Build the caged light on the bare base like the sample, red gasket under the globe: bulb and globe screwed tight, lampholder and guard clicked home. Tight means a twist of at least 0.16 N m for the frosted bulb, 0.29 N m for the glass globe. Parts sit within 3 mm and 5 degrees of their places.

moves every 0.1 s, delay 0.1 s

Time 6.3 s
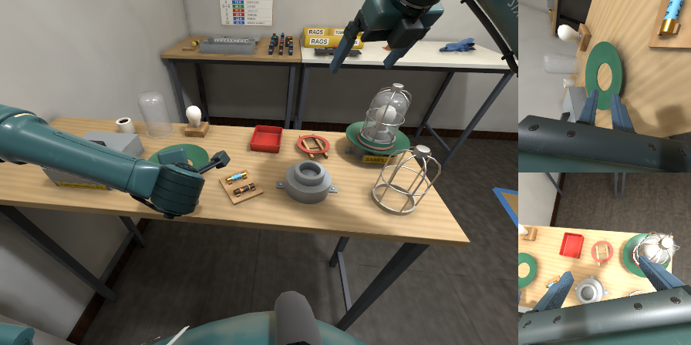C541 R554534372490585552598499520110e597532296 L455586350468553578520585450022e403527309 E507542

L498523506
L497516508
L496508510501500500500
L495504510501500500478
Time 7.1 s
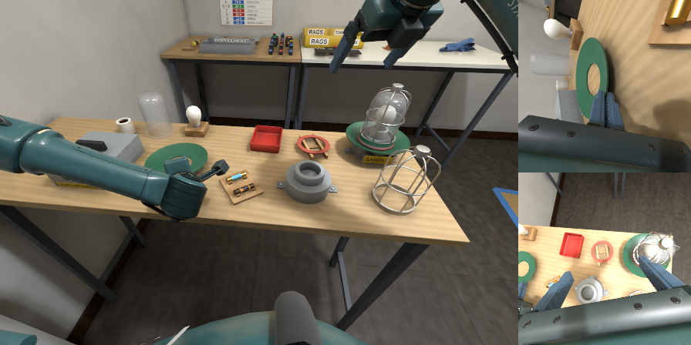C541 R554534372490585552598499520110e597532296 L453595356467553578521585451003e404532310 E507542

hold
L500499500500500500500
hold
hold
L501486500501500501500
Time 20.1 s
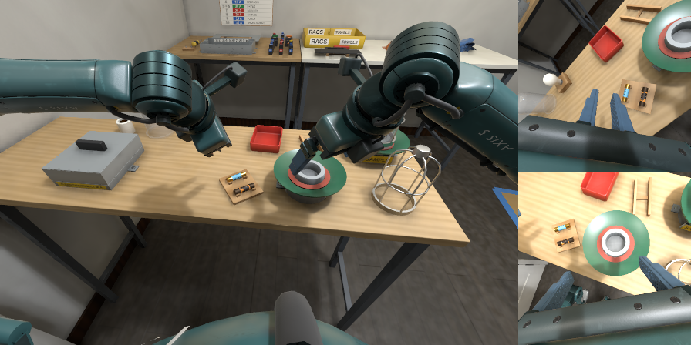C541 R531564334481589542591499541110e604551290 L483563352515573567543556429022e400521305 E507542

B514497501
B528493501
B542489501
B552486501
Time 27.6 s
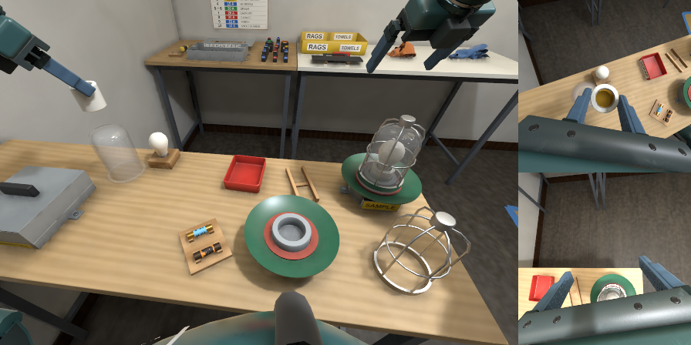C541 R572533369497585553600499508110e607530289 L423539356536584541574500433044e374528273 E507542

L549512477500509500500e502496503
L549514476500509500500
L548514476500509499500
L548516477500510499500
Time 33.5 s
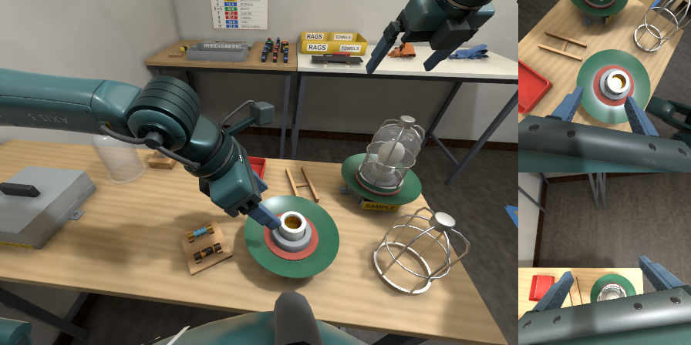C541 R572534369497585553600499508110e607530289 L504572314551585512523500403070e402521306 E507542

L459497538497498509500
L459498538497498509505
L458498538497497510500
L459497538497497510500e495497495
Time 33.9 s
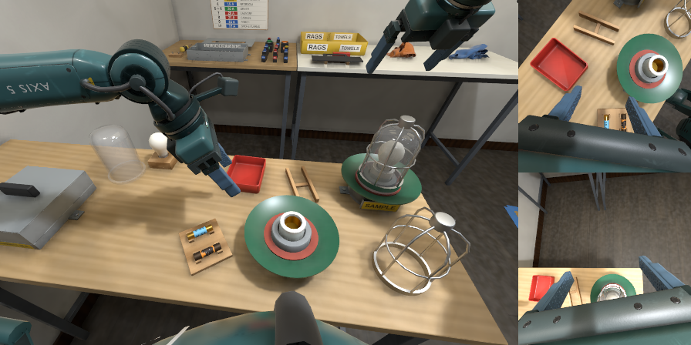C541 R572534369497585553600499508110e607530289 L487571330539591509526498403075e394523300 E507542

L459497537497497510500e498495497
L459496537498497509500
L458497538498498510500
L458497538497498510500
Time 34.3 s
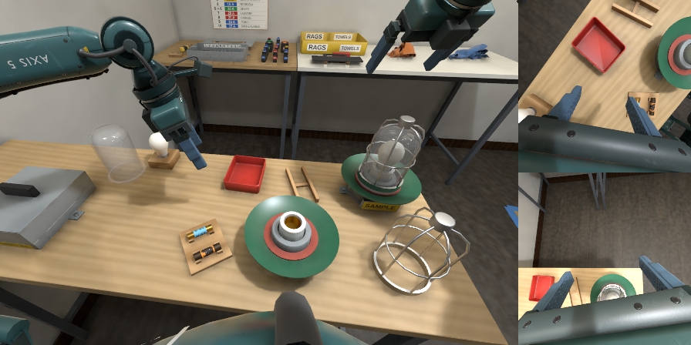C541 R572534369497585553600499508110e607530289 L469569347526596507530498405075e393522299 E507542

L459497538497497510500
L459497538498497509500
L459497538498497509500
L460498537498497510500e519494513
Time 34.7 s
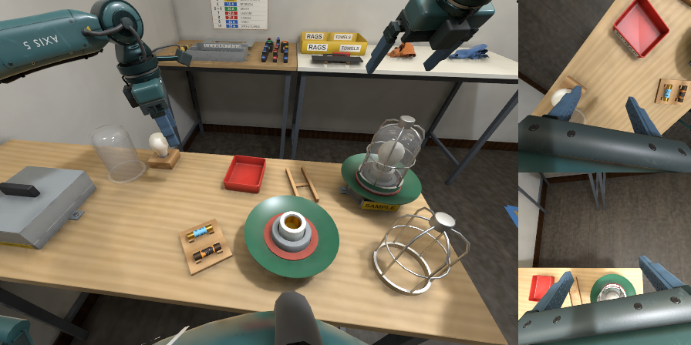C541 R572534369497585553600499508110e607530289 L451567363513599503534498406075e396521302 E507542

L463500534498498510500e522494515
L468504530498498508500
L480513519499499505500
L493518508
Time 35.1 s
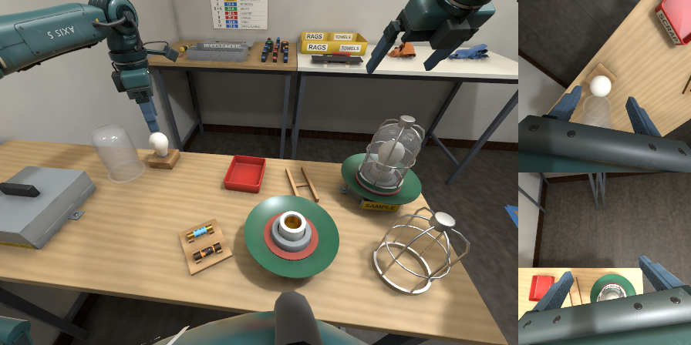C541 R572534369497585553600499508110e607530289 L436568377501600499537499407075e405520308 E507542

L499513502
hold
hold
L501500500
hold
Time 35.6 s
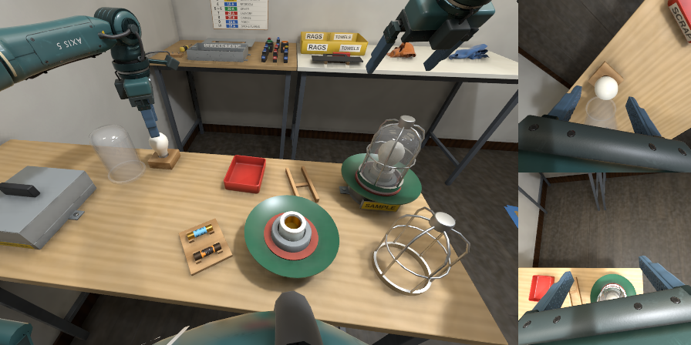C541 R572534369497585553600499508110e607530289 L435572378500600500537500407075e405522309 E507542

hold
L501509498500499500500
L501519497500499501495
L500524497
L499522499500500500495
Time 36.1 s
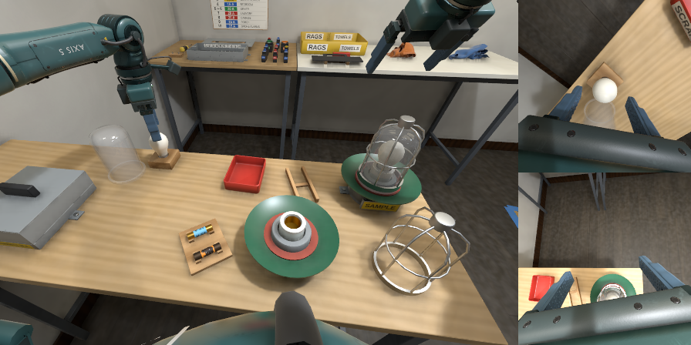C541 R572534369497585553600499508110e607530289 L436576377499600500538500407070e405523309 E507542

L499518500
L500513500500500500495
L500510500
L500508500500500500495
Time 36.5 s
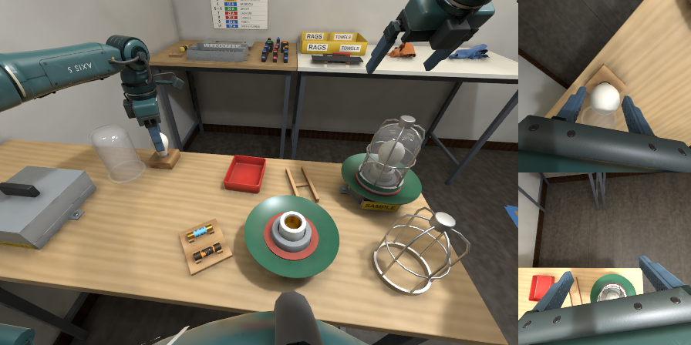C541 R572534369497585553600499508110e607530289 L436584377499600499538500407060e404527309 E507542

L500505500
L500503500500500500495
hold
L500501500500500500495
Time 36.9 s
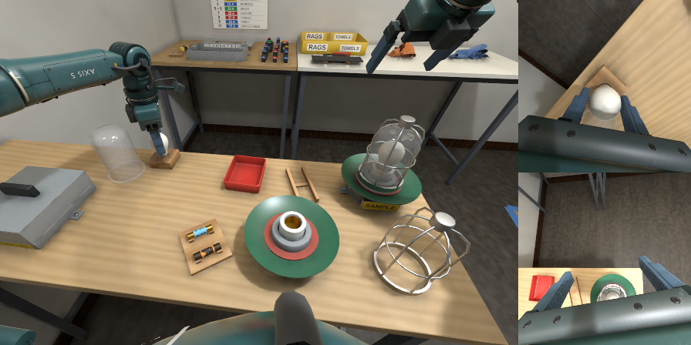C541 R572534369497585553600499508110e607530289 L436587377499600499538500407050e404528309 E507542

hold
L500500500500500500495
L500498500
L500487500500500500495
L501474499
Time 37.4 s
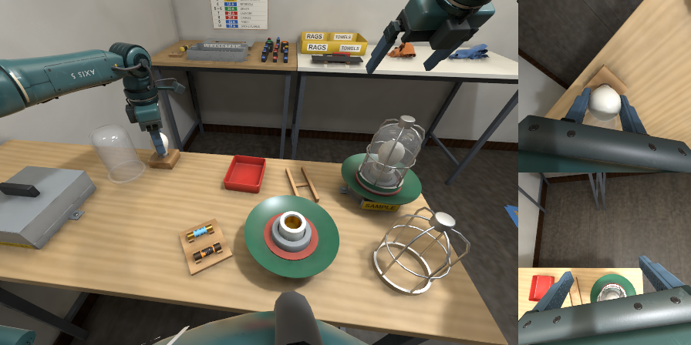C541 R572534369497585553600499508110e607530289 L435587377499600499538500407046e404528309 E507542

L505467497500499500500
L510468493500497500500
L522474483500492500500
L533479473500487500500e496484492
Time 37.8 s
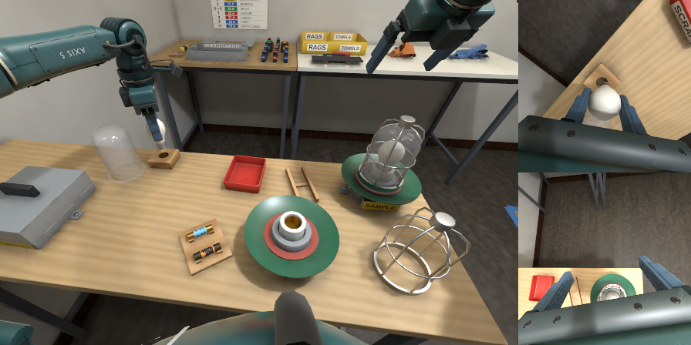C541 R572534369497585553600499508110e607530289 L439573374499600500541500409046e403521307 E507542

L539483467500485500500
L541484466500484499500
L542486466499484499500
L542487466499485500500
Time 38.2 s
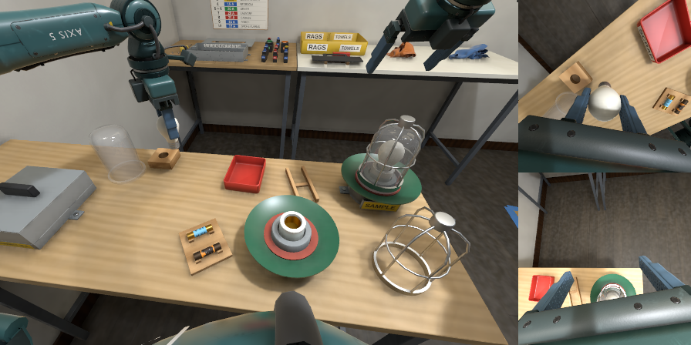C541 R572534369497585553600499508110e607530289 L455566360499600500560501420046e404516306 E507542

L543488466500485500500
L542490466500484499500e513485502
L542491465500484499500
L543492465499484500500
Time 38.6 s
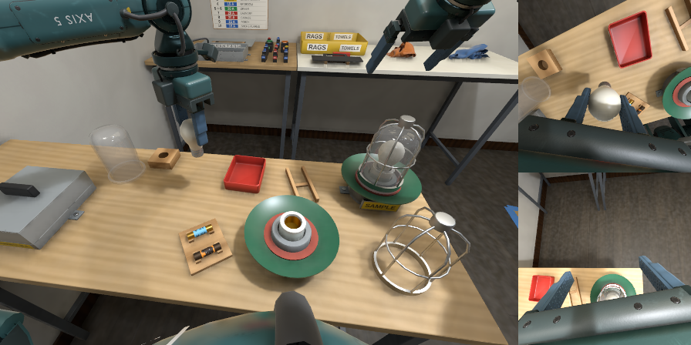C541 R572534369497585553600499508110e607530289 L471562347499600500575501434046e407511306 E507542

L543493465499484500500
L543493466500485499500
L542494466500485499500
L543495465500484500500e532482502
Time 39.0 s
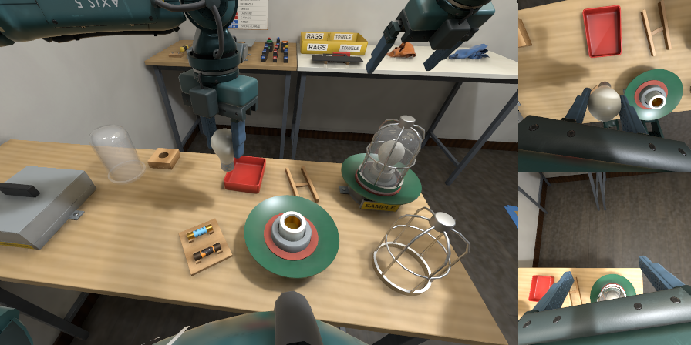C541 R572534369497585553600499507110e607530289 L489559332499600500588501453046e417505308 E507542

L543496465500484500500e536481500
L542497466499485500500e536483499
L539500469499486499500
L533505473500488499500
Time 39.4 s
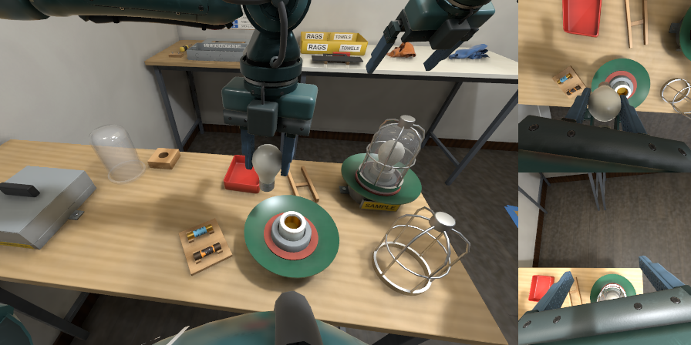C541 R572534369497585553600499507110e607530289 L507557317499600500597501474046e432497309 E507542

L520513483500493499500
L507517494500497500500
L500512500
hold
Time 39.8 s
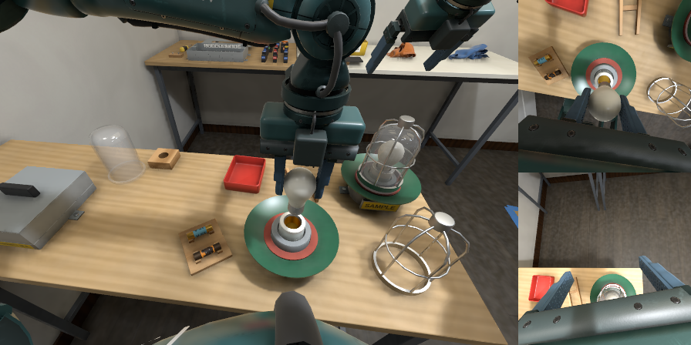C541 R572534369497585553600499508110e607530289 L516562309500600500599500486046e441496309 E507542

L500500501
hold
L500502501500500500509
L499509500
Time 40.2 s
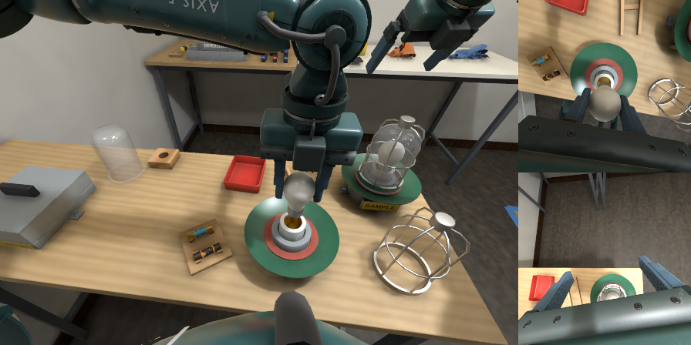C541 R572534369497585553600499508110e607530289 L516563309500600500599500486046e442496309 E507542

L499516500
L499517501
L500515500
L500512500
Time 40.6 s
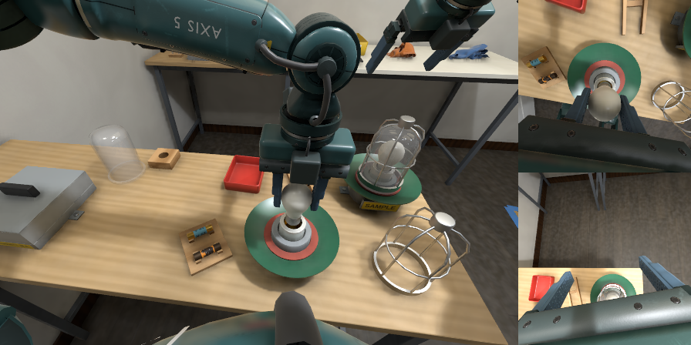C541 R572534369497585553600499508110e607530289 L516569309499600500599501486047e442499311 E507542

L500510500
L500506500500500500509
hold
hold
